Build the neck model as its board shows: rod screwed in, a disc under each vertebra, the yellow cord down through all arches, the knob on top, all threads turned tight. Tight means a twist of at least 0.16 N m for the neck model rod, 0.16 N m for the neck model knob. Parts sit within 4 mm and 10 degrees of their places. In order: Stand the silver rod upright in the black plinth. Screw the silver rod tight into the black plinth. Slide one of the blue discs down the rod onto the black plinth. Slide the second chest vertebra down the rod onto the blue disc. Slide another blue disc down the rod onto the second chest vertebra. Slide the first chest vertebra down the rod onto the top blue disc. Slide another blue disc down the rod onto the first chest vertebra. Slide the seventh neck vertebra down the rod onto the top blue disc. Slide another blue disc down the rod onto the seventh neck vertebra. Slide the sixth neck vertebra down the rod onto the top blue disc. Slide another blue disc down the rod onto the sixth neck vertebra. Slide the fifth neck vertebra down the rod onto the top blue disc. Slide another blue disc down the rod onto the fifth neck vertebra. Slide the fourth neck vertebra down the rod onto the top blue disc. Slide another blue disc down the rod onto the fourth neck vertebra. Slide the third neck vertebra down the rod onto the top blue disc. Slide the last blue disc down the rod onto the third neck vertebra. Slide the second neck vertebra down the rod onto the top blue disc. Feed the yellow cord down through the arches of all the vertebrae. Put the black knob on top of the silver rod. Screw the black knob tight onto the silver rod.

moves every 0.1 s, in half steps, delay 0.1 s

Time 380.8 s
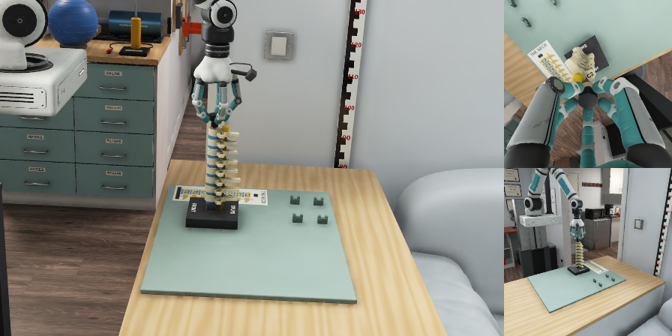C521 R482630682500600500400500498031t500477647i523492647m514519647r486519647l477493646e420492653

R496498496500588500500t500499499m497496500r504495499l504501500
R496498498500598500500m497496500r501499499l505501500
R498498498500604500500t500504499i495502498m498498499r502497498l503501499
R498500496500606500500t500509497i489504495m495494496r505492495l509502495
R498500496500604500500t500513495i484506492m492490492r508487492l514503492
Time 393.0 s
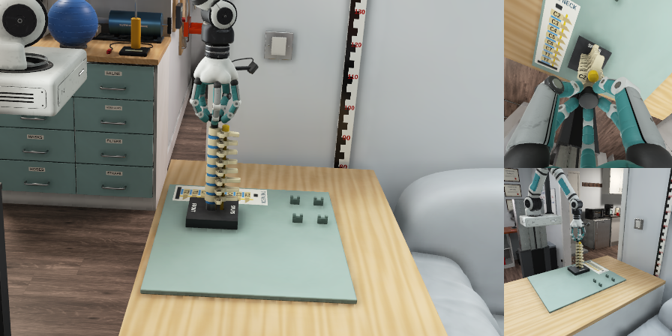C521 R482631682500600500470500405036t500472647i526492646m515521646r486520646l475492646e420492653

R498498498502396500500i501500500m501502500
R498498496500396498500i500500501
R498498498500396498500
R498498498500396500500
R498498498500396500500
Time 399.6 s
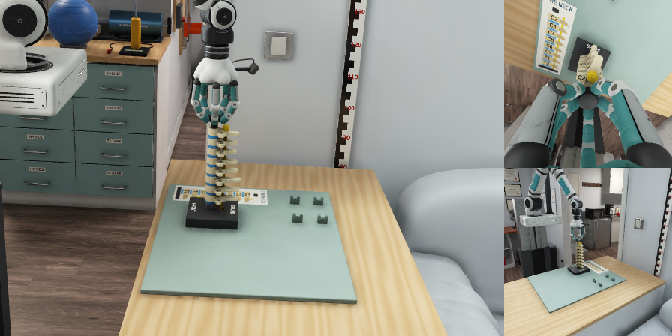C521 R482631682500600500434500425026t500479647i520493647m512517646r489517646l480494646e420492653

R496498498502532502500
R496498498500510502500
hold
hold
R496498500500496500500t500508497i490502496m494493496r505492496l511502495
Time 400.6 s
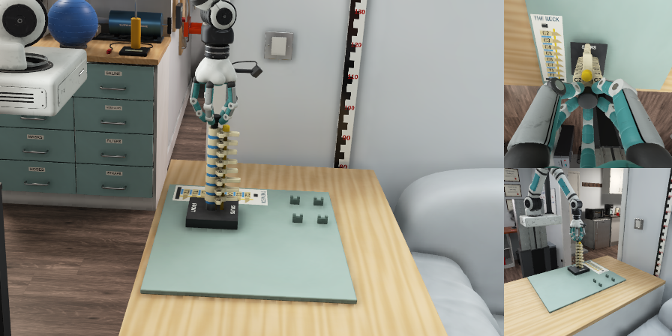C521 R482631682500600500426500433029t500476647i523493648m512518647r487518647l479493647e420492653

R498500500500418500500t500496499i503498499m503503499r498503499l496499499
R498498498500404500500t500495499i505497499m504505499r496505500l495498500
R498496498500398500500t500496499i505498498m504505499
R498496498502396500500t500499500i502499499m502503500
R498498498502396500500m501500500
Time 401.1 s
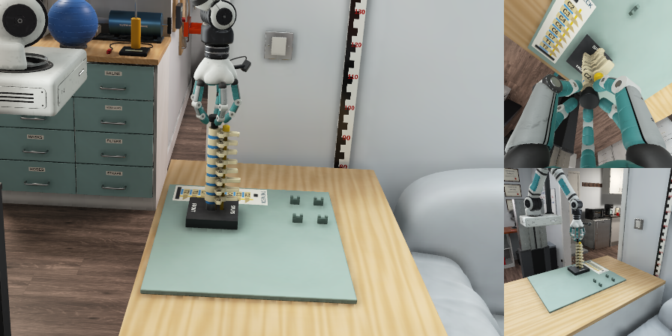C521 R482631682500600500499500400040t500471646i527491646m516523646r484522647l474492647e420492653

R498498496500396500500i499501501
R498498496500396500500
R498498498500396500500
R498498498500396500500
R498498498500396500500
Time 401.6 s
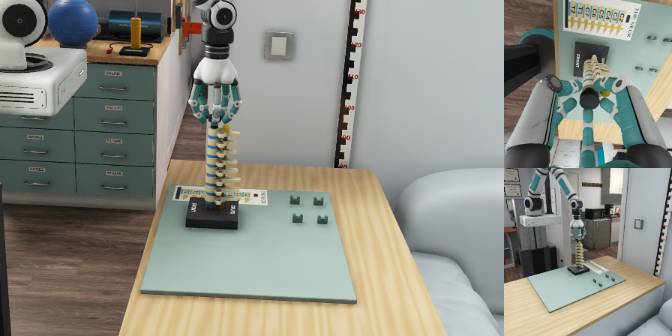C521 R482631682500600500582500443040t500472647i527491647m517523646r484523647l474492647e420492653

R498498498502396500500
R498498498502396500500
R498498498500396498500
R498498498500396498500
R498498498500396500500
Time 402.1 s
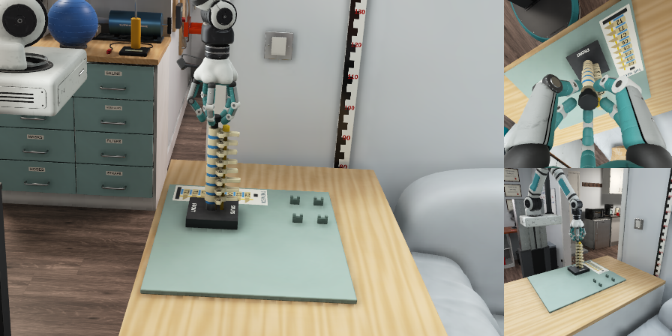C521 R482631682500600500594500535040t500472647i527491647m517523646r484523647l474492647e420492653

R498498498500396500500
R498498498500396500500
R498498498500396500500
R498498498500396500500
R498498498500396500500
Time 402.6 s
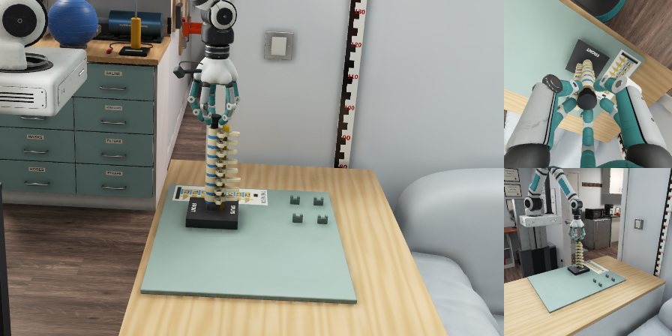C521 R482631682500600500524500597040t500472647i527491647m517523646r484523647l474492647e420493653

R498498498500396500500
R498498496500396498500
R498498496502396498500
R498498498500398500500
R498498498500398500500
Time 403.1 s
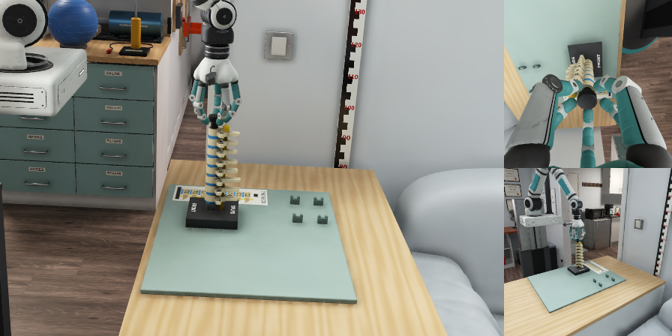C521 R482631682500600501434500575040t500472647i527491647m517523646r484523647l474492647e420492653

R498498498500396500500
R496498498500396500500
R496498498500406500500
R498498498502422500500
R498498498502450500500
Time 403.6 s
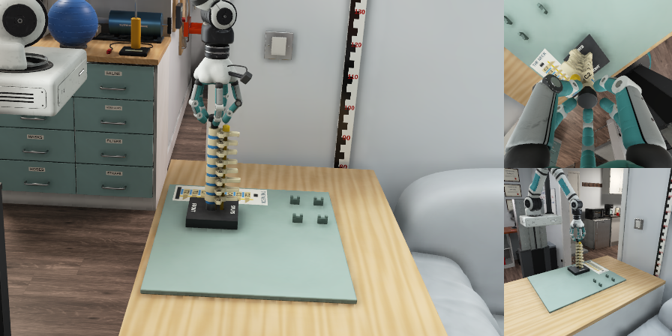C521 R482631682500600500400500493040t500472647i527491647m517523646r484523647l474492647e420492653

hold
hold
R498498498500504498500t500501500i498501500m500501501r501499500l501500500
R498498498500508498500t500504500i495502500m498498501r503496500l505501500
R498498496500522500500t500505500i494502500m497497501l505502500
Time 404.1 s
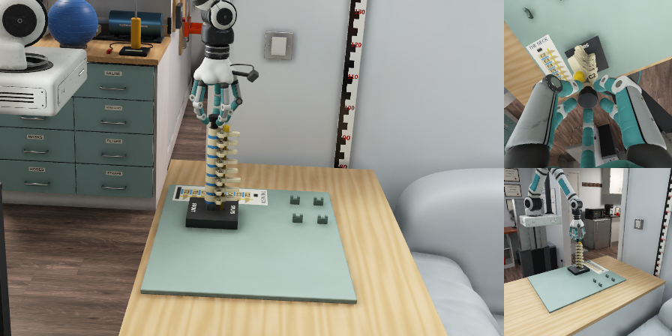C521 R482631682500600500402500480040t500473647i526492647m517523647r484523647l474492647e420492653

R498498496500536500500t500505500i494502500m497496500r503495500l505502500
R498498498500556500500t500505500i494502500m496495500r503495500l506502500
R496498498500574500500t500500499i499501499m496495499r503495499l506502499
R496500498500590500500t500499499m496495499r502497499l501500499
R496500498500600500500t500504498i494503497m498497498r502497498l505501497
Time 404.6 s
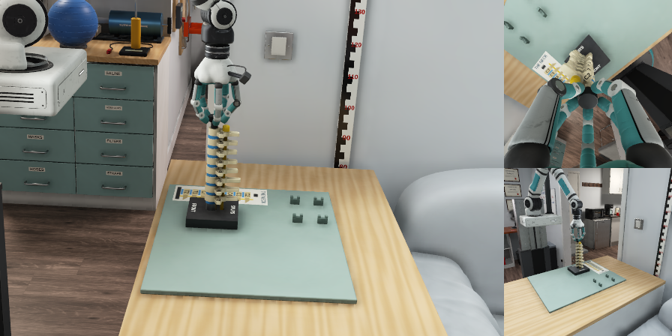C521 R482631682500600500404500529029t500476647i522492648m513518647r487517647l479494648e420492653

R498498498500606502500t500509497i488505495m495494496r505493496l510503495
R498498496500608502500t500513495i483506492m492490493r508489493l517505492
R498498496500608500500t500513494i482506491m491488492r509487491l519505490
R496498498500606500500i483504491r509486491l519503490
R496498498500606500500l518502491
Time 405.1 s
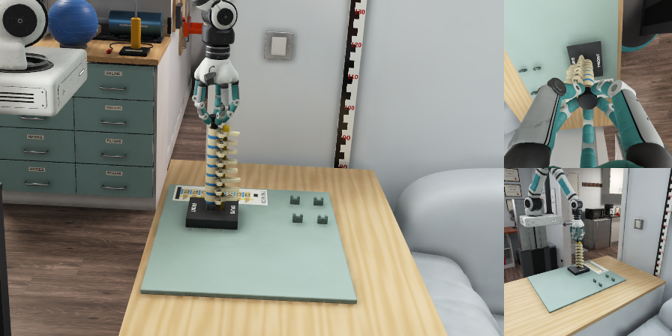C521 R482631682500600500471500596026t500478646i520494647m512517646r488517647l479495647e420493653

R496498498500608500500
R496498498500608500500
R496498498500608500500
R496498498500606500500
R494498498500606500500
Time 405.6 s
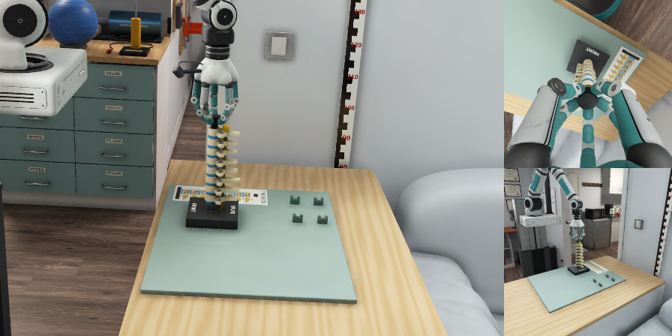C521 R483631682500600500565500576026t500478646i520494647m512517646r488517646l479495647e420493653

R494498498502608500500
R494498498502608500500
R494498498500608502500
R494498498500606502500
R494498498500606500500i483503492m492489493r508485492l519501491
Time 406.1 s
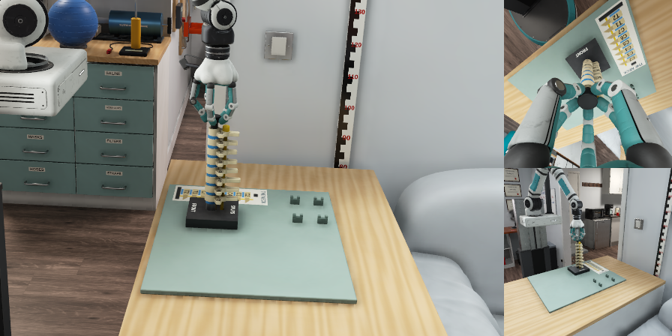C521 R483631682500600500599500487026t500479646i520494647m512517646r488517647l479495647e420493653

R494498498500608500500
R494498498500608500500
R494498498500608500500
R494498500500606500500
R496498500502606500500
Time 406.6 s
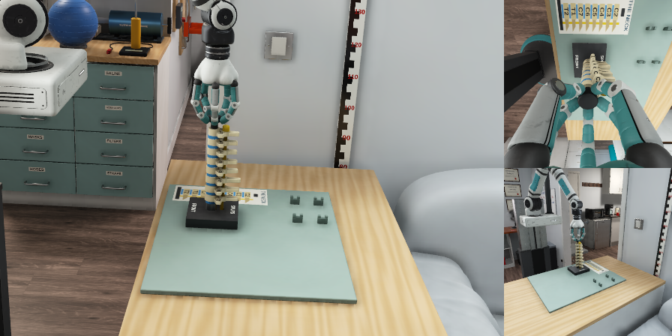C521 R483631682500600500543500410026t500479646i520494647m512517646r488517647l480495647e420493653

R496498500502606500500
R496498500500594500500
R496498500500580500500
R496498500500572500500
R496498500500572500500
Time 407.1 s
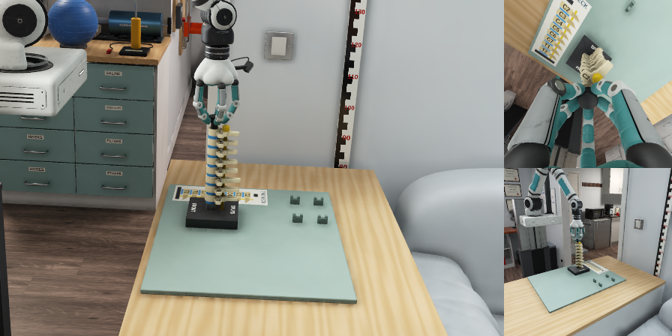C521 R482631682500600500460500408026t500478646i520493647m513516646r489517647l480495647e420492653

R496498500500570500500
R496498498502568500500i482503491m490490494l519500491
R496498498502544500500
R498498500500518502500
R498498500
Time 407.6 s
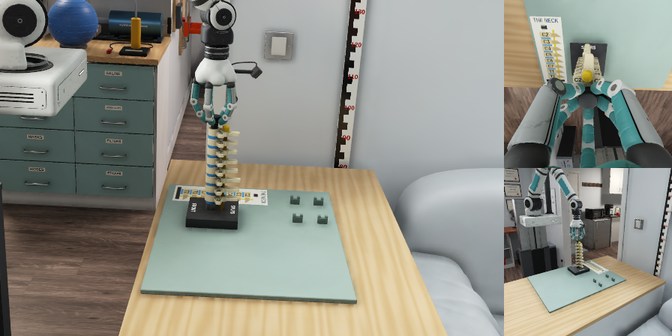C521 R482631682500600500419500441025t500478647i520493648m512516647r489516647l480494647e420493653

hold
Rt500510496i485503493m492493495r505489494l515501493
R498498500500496500500t500504499i494501498m497497498r502496498l506500498
R498498500500492500500t500499500i501500500m500501500r500501500l499500500
R498500500502490500500
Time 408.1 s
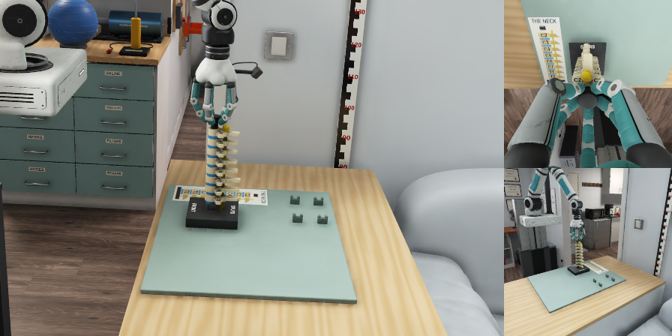C521 R482631682500600500420500440027t500477647i521493648m513517647r488517647l479494648e420493653

R498500498502486500500m500501500r499500500
R498500498500466500500t500499500i500499500m500500499r499500500l499499500
R498498498500442498500t500497500i502498500m502502500r498502500l497499500
R498498498500420498500t500494499i506497499m504505499r496506499l493497499
R498498498500406500500t500496499m504505499r496505499l495498499
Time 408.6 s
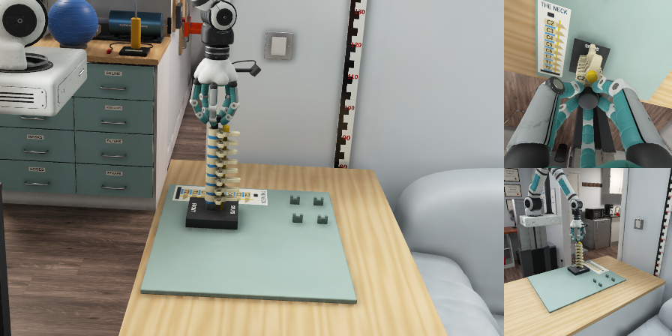C521 R482631682500600500451500413034t500473647i524491648m515520647r486519647l476493647e420493653

R498498498500400500500t500498500i503499499m502503500
R498498498502398500500i500500499
R498498498500398500500t500501500
R498498498500398500500i499501500
R498498498500396500500
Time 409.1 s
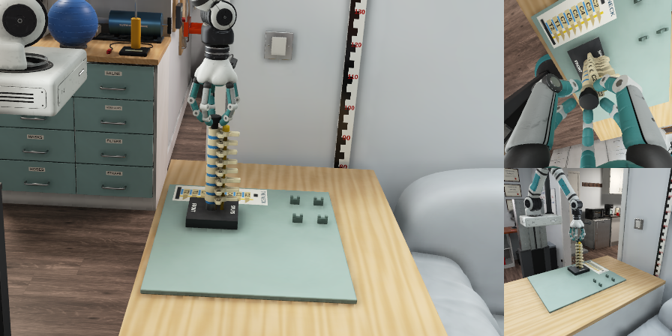C521 R482631682500600500542500409041t500472647i527491646m517523647r483523646l473492646e420493653

R498498496500396500500
R496498496500398500500
R496498498500398500500
R498498498500398500500
R498498498500396500500
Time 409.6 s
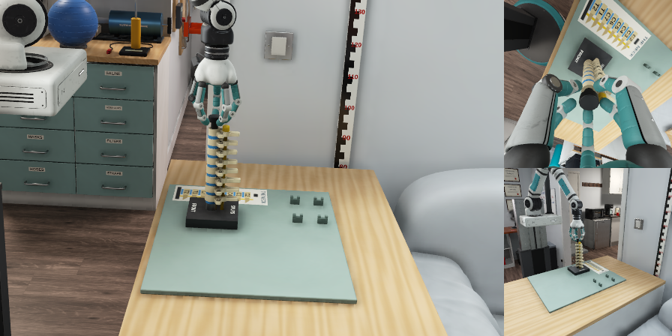C521 R482631682500600500598500482040t500472646i527491647m517523647r483523646l473492646e420493653

R498498498500396500500
R498498498502400500500
R498498498500412500500
R498498498500426500500
R498498498500456500500
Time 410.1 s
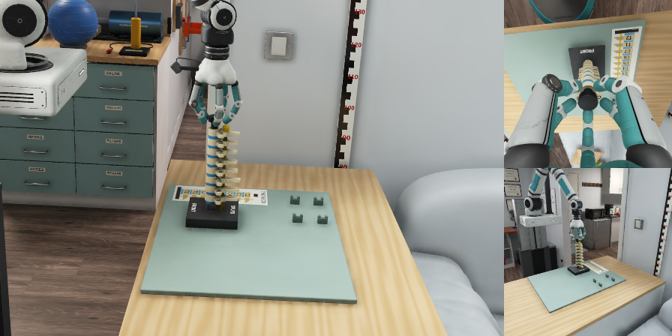C521 R482631682500600500578500563040t500472646i527491647m517523647r483523646l473492646e420493653

R498498498500484500500
hold
hold
R498498498500504500500t500501500i498501500m499499500l501500500
R498498498500510500500t500504500i495502500m497496500r502497500l505501500
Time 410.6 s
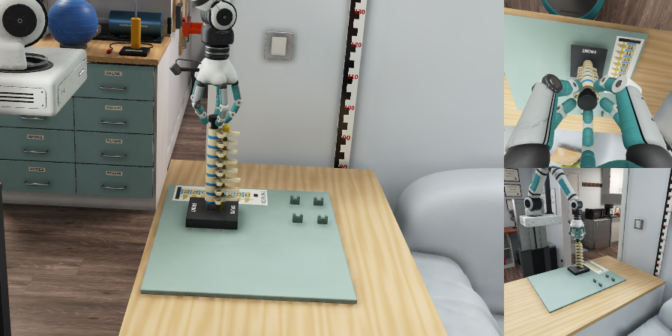C521 R482631682500600500574500567040t500472646i526491647m517523647r483523646l473492646e420493653

R498498498500522500500t500504500i495502500
R498498496500536500500t500504500i495502500m497496500l505501500
R498498496500554500500t500504500i494502500m496496500r502497500l505501500
R498498498500568500500t500504500i494502500m497496500r502497500l505501500
R498498498500574498500t500504500i497501499m499499499r502497500l501500499
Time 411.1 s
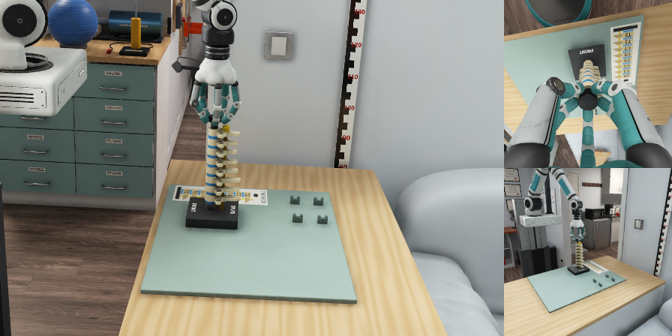C521 R482631682499600500594501533030t500478646i520493648m514518648r486520647l478493647e420493653

R498498498500574498500t500505500i500501499m499500499r500501500l500500499
R498498498502574500500t500502499i494503497m494495497r502496498l507501497
R498498498502574500500t500506496i488505494m490490494r505491495l512503495
R498500496500576500500t500509494i483507491m487485491r509485492l517505492
R498498496500576500500m487487491
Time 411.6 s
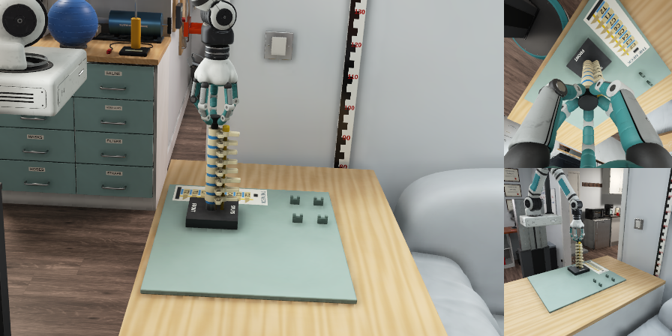C521 R482631682500600500594500465027t500480646i518492647m514516647r487519646l479494646e420493653

R496498496500574500500i484508491
R496498496500574500500
R496498496500576500500i485509491m486489491
R496498496500576500500r506486492
R496498496500576502500
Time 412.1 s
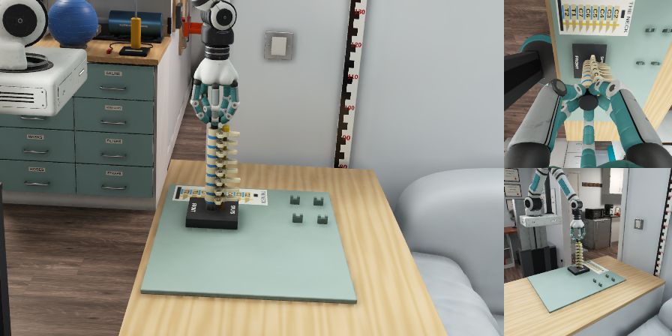C521 R483631682501600500550500413026t500481646i518492647m515515647r488519646l480494646e420493653

R496498496500572502500i485510491m485490491l516503492
R494498496500556500500
R494498496500536500500
R494498496500528500500t500509495i486512491m484491491r505485493l516502492
R494498496500526500500
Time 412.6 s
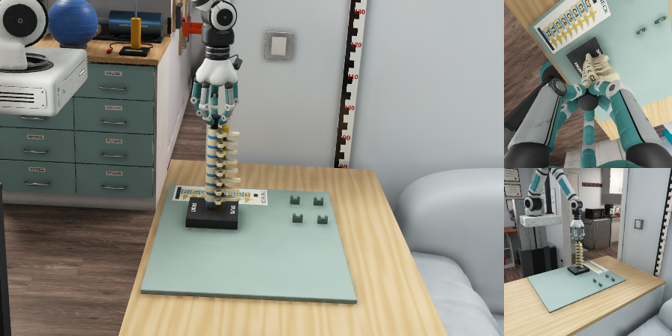C521 R483631682500600500506500400026t500480646i518491647m515515647r489519646l480495646e420493653

R494498496500526502500m483491491l516500492
R494498496500530502500
R494498496500546500500
R494498496500562500500i486513491m482492491r504484492l517500492
R494498496500554502500
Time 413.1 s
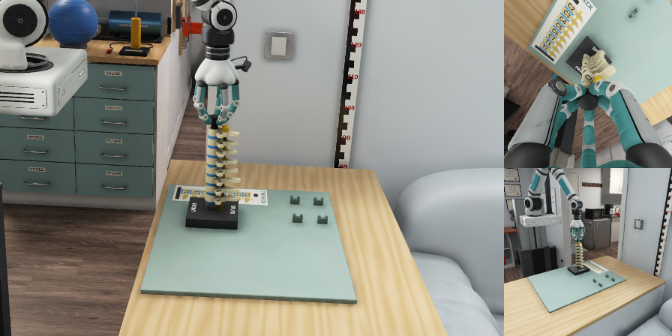C521 R483631682501600501470501405026t500480646i518492647m515515647r489520646l480495646e420493653

R494498496500538502500
R492498496500528500500i487514491m481493491r503483492l517498492
R492498498500526500500
R492498498500528502500
R498498498500500500500t501509495i487516491m480493491r502483492l518497492
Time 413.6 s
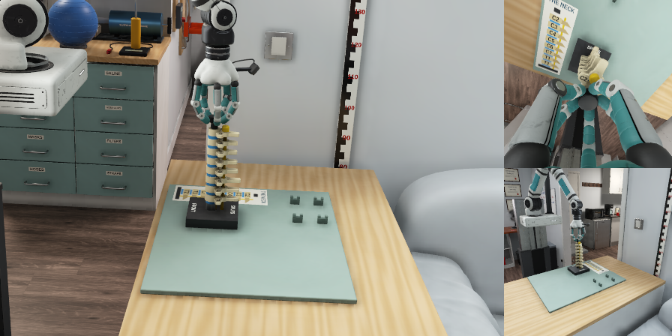C521 R483631682500600501445501417026t500480646i518491647m515515647r489519646l479495646e420493653

hold
hold
R496498498
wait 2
R496498498500510500500
R496498498500524502500
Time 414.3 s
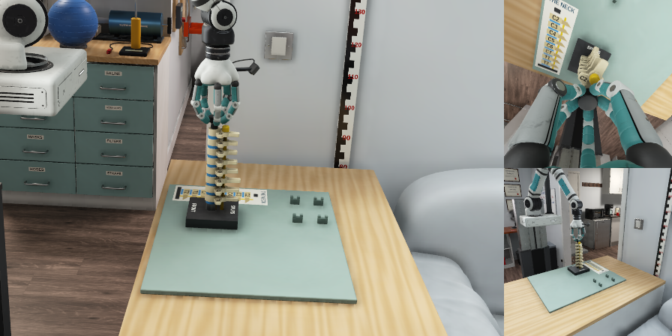C521 R483631682501600500449501414026t500480646i518493647m514516647r487519646l479494647e420493653

R496498498500532502500t501509495r503483492l518496492
R496498498500534502500
R496498498500526500500
R494498500500514500500t501509496i488514491r501482492l517502492
R494498500
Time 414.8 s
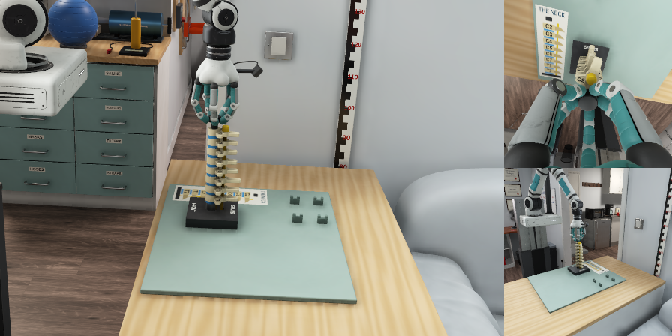C521 R483631682500600500432500427026t500481645i517493647m514515647r488520646l480491647e421493653

hold
R498498498500500500500
hold
Rt501508496i489514492l516503492
hold
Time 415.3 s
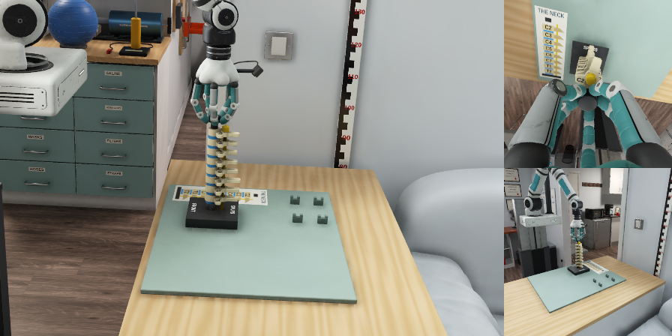C521 R483631682500600500432500427026t500481645i517494647m513516647r488520646l480492647e421493653

hold
R498498498500500500500
Rt501508496i489513492l516504492
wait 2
R494498498500502500500t501505498i492506496m491493495r504489495l511503495
R494498500500500500500t500501499i498502499m497499499r500497499l503501499
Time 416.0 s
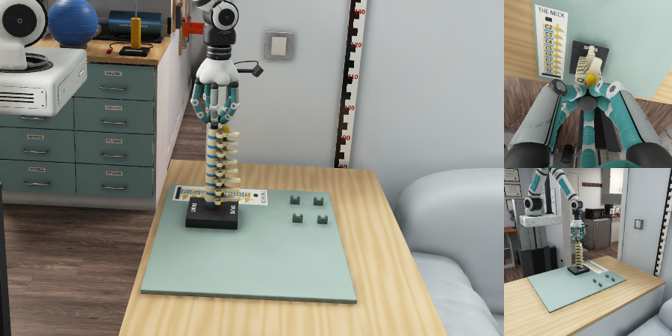C521 R483631682500600500433500426026t500481645i517494647m513516647r488521646l480492647e421493653

R494498500500496500500t500499500i501500500m500501500r499500500l499500500
R494494498500494500500r499500500
R494484498500496500500t500499500m499501500r499500500l499499500
R496466498500498500500i500501499m499501499r499501500l499499500
R498436496500496500500t500497500i502500499m501503499r497503500l496499500
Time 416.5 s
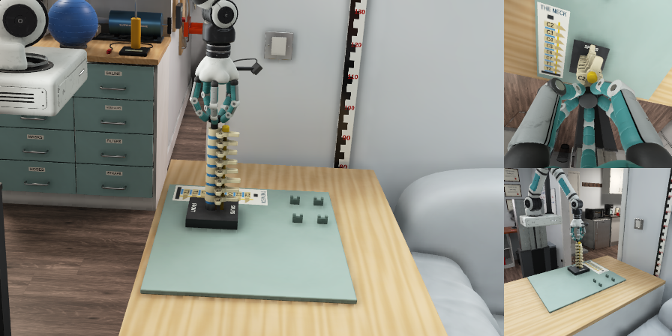C521 R483628682500600500436500423030t500479646i520493647m515518647r487522646l478491647e419491652

R500414492500490500500t500492500i509498499m504507499r495506500l493499500
R508416484502470500500t500488501i513496500m506509500r493507500l491498500
R514432478500452500500t500487501i514496500m507510500r492509500l489498500
R514454482500456500500t500487500i513496500m507510500r492509500l489497499
R508474488500470500500t500489500i511496500m506509500r493509500l489497500
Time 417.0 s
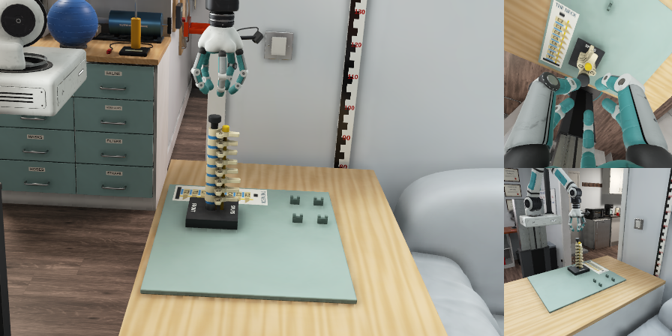C521 R485609679500600500460500408057t500464647i533489646m521529646r478531646l467489647e409486647

R502488492r495505500
R498494496500496500500r498502500
Rr500499500
hold
hold
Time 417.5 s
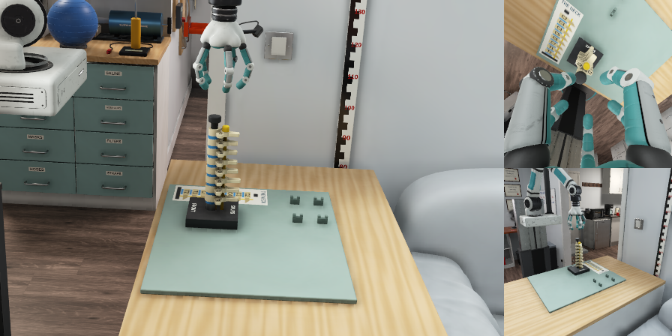C521 R486608678500600500466500406070t500457647i541486647m525535647r474536647l459487647e409486646

hold
hold
hold
hold
hold
